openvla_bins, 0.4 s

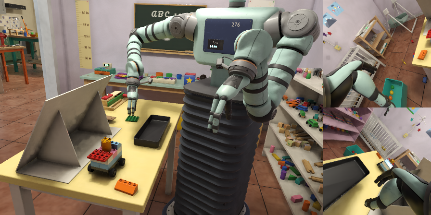R -129 17 968, -5 95 32, -7 32 -95, 45, tips 12 11 105, 17 68 105, 3 68 105. L 143 34 514, -5 94 33, 61 -23 75, 81, tips 13 10 103, 18 -89 104, 3 -90 105. Base. Camera 457, 5 -94 -33

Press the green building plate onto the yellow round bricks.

118 117 212 128 132 130 141 128 128 128 128 128 128 128 128 128 128 128 128 128 128 128 255 128 128 128 128 128 128 128 128 128 128 128 128
